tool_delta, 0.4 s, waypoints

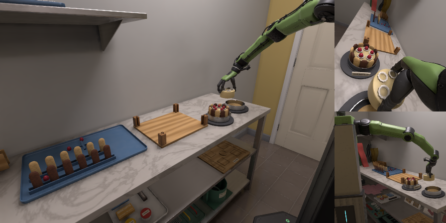R 420 353 1182, 3 100 -5, -99 3 -12, 96, tips 15 -10 124, 21 103 125, 4 99 125, -12 94 122. Base. Camera 1323, -1 39 92, 100 3 0

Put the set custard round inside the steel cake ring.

R487418501498494492485t501533504i498484503m501489499r500498500 B500500500
